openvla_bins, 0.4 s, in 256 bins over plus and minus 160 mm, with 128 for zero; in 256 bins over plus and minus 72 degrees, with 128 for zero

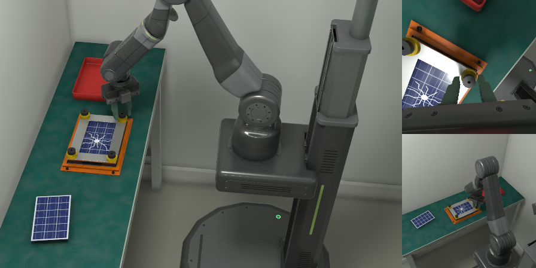R -253 -66 2007, -3 74 68, 86 -32 39, 34. Base. Camera 1376, 4 -74 -68

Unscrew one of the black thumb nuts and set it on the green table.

128 128 128 124 195 190 78 128 128 128
